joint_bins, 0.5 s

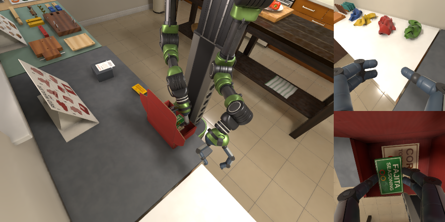R joints -55 15 83 21 -63 139, 380 243 108, 9 0 -100, 0 -100 0, 48, tips 0 -31 145, 12 34 147, -12 35 146. L joints 47 -6 115 41 -75 57, 475 533 216, 55 55 -62, 57 -80 -20, 45, tips 0 32 130, 12 -31 131, -12 -30 131. Torso joints 770. Base. Camera 798 543 864, -44 -41 -80, -76 65 8

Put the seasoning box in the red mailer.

127 131 89 134 162 116 67 128 128 128 128 127 127 128 128 128 128 128 128 128 128 128 91 128 128 128 128 128 128 128 128 128 128 128 128 128
